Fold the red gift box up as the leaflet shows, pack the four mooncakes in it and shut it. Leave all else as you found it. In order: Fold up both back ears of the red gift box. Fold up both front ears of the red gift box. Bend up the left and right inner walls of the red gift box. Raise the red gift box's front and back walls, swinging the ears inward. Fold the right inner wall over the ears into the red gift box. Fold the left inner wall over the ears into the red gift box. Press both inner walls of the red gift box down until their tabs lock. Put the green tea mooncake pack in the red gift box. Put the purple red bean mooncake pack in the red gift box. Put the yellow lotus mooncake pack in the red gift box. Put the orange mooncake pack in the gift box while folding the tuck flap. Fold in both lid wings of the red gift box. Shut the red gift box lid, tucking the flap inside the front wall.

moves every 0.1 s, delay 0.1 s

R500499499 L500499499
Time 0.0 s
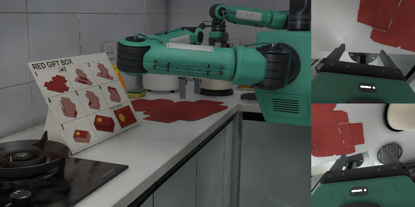C511 R569553753500600499552501585110e659510771 L529574649499600500552500585110e481530570

R501497499 L500497499
R501492498e498492500 L501492499e500494500
R500485498e498485500 L501486499e500487500
R500479498e497481500 L501480498e500482500
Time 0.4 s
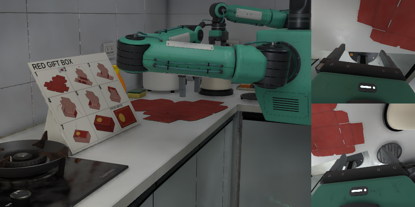C511 R569550753500600499552501585110e659509771 L529571650500600500552500585110e481528570

R501476499e498480500 L500476498e500480500
R501476499e498479500 L500476499e500480500
R500478499e498480500 L500479499e500481500
R500481499e498481500 L501482499e500482500
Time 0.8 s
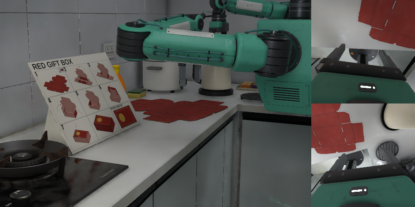C511 R569540753500600499552501585110e659500771 L529562649499600500552500585110e481519570

R500481498e498482500 L501482499e500483500
R501481498e498483500 L500482499e500484500
R501483499e498484501 L500483499e500485500
R500482499e498481501 L501482498e500483500
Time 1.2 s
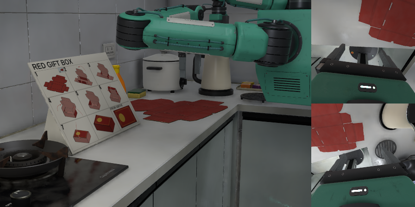C511 R569532753500600499552501585110e659492770 L528554650499600500552500585110e481511570

R500479499e498478500 L501479498e500480500
R501479498e498479500 L500479499e500481500
R501479498e498481500 L500480499e500482500
R500481499e498482500 L501482499e500483500
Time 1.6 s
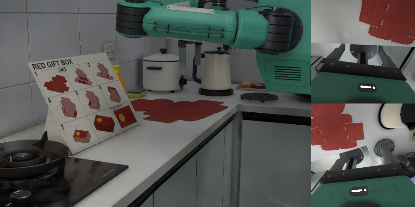C511 R569524753500600499552501585110e659483771 L528545649499600500552500585110e481502570

R500487499e498484501 L501487499e500486500
R501494498e499489501 Le499492500
R501498498 L500499498
hold
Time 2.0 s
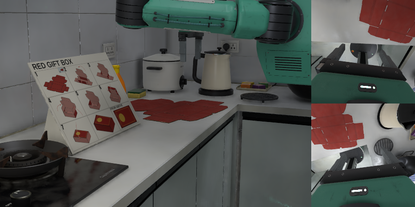C511 R569519753500600499552501585110e659476771 L529541650499600500552500585110e481496570

hold
hold
B500500499
B495495490
B485487474
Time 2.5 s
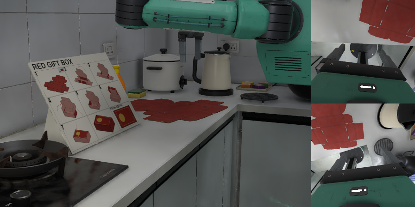C511 R569519753500600499552501585110e659476771 L529541649499600500552500585110e481496570

B476480459
B473477453
L505497501 B476479457
B485487473
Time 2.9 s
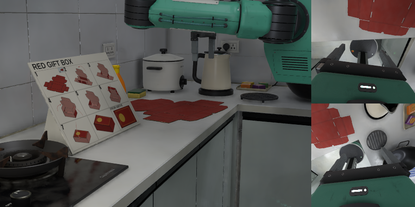C511 R597519760500600499562500579110e689477768 L545541662500600500562500579110e489496589

hold
hold
hold
hold
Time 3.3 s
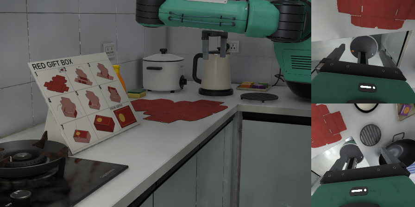C511 R608519763500600499565500576110e699476766 L552541667500600500565500576110e493496595

hold
hold
hold
hold
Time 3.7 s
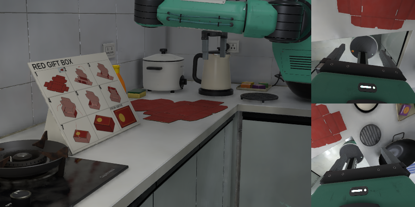C511 R609519763500600499565501576110e701476766 L553540667499600500565500576110e493496596

hold
hold
R501499498
R498499496499501501500
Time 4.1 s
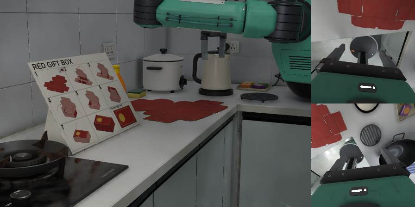C511 R608519763500600499565501576110e700476766 L552541667500600500565500576110e493496596

R491500491496503503500
R484500485492507506500
R477499479489510508500
R471498473485513509500e490498502
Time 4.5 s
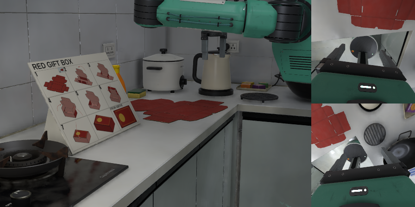C511 R604520759495600493569509572110e699477766 L552541667499600500565500576110e493496596

R465495467480516510500e488499503
R458490463476520511500e486501504
R454485462471524510500e485502504
R450477461466527508500e483504505
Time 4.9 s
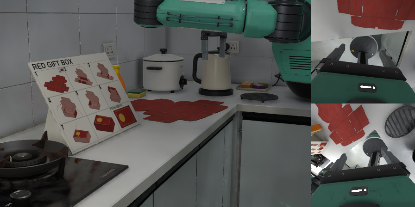C511 R589518746476592469581537546110e694477768 L552541667499600500565500576110e493496596

R448470464462529506500e482505505
R446465470457532503500e481506505
R444459478453533500500e480507505
R445457490450533497500e479509505
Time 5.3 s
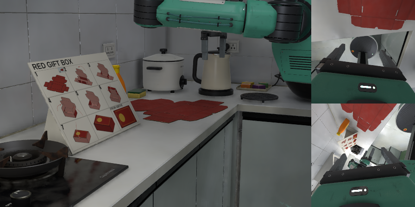C511 R566506732448562441584551481110e687478769 L552541667499600500565500576110e493496596

R446460502447533493500e479511505
R449464514445532491500e479510504
R452472524444531489500e479512504
R456481534444530488500e479514504
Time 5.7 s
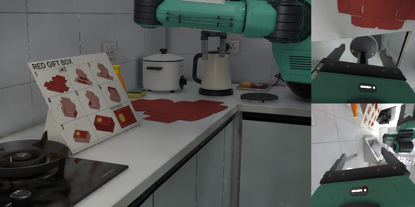C511 R542489732421520442559501420110e678481771 L552541667499600500565500576110e493496596

R461492539445528488500
R467503541447526488500
R473513541450525488500
R479520537455523489500
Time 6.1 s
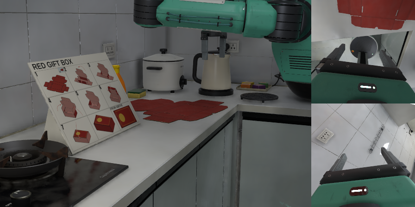C511 R524486749404500473518427434110e670486773 L552541667499600500565500576110e493496596

R485524532460520490500
R490526526466518491500
R494525520472515492500
R497522515478512494500
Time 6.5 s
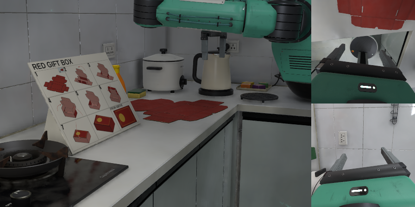C511 R517497764400508503492401489110e664491773 L552541667499600500565500576110e493496596

R498516510484509495500
R499509505491505497500
R500503501496502499500
hold
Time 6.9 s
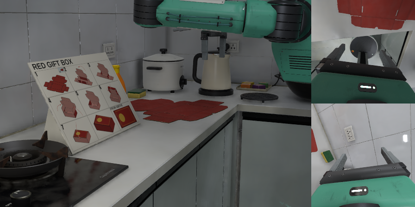C511 R516505769402518513485403516110e662493773 L552541667500600500565500576110e493496596

hold
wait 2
R501498498
R502498497
hold
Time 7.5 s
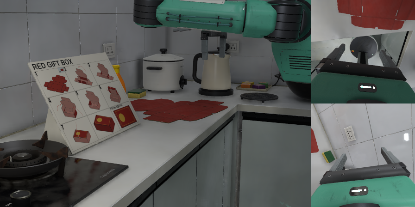C511 R516505769403518513485403517110e662494773 L552541667500600500565500576110e493496596

hold
hold
R501516504488508496460 L487510504500499500460
R503534509475515492460 L474521509500499500460
R504541509471517490460e488507499 L469525510500499500460
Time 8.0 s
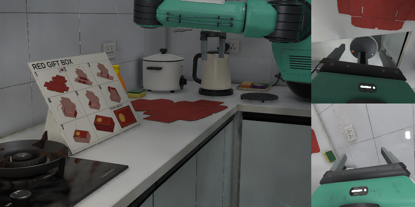C511 R517507770404521517483405525102e661495773 L550542668499600500565500576102e493497595

R505541508471518489479 L469524511500499501479
R508540504472519489500 L470524510499499501500
R511541501473519489500 L471523510500498501500
R514542498473520488500 L470524511500498501500
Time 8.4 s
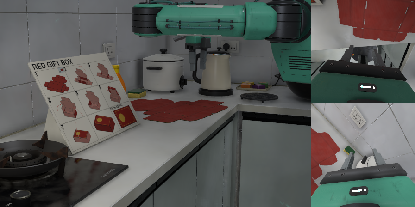C511 R519526774415546527484429568060e657498773 L536554673499600499564501577060e492504592

R516543495474520487500e487507498 L470524511
R518542491475520487500e488506498 L471523511500499500500
R520540488475521486500e488507498 L470523511
R523539483476521484500e486507497 L470524511500498501500e500504502
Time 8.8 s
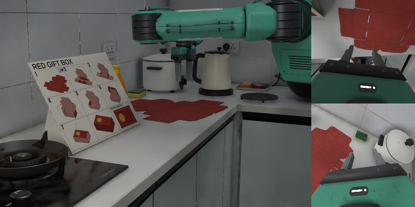C511 R526545772435571527500464593060e653502772 L522564678499600498562502579060e492510591

R525537480478521483500e486506498 L471524511e501510506
R528534478479522482500 L470523511500499501500
R529530475480521481500 L470522511500499501500
R530530473481521480500 L471524510500498501500
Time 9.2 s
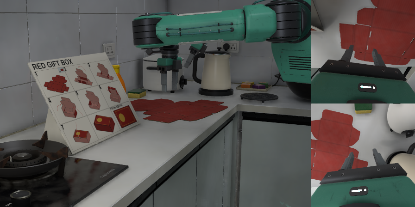C511 R536562764463592516527495596060e648505771 L509575684499600498560502580060e492514593

R526527474484519480500 L472523511
R510529479489515483500 L472524511500499501500
R491534487495510488500e465514487 L476524510500499501500
R474538495501504492500e456515481 L485525507
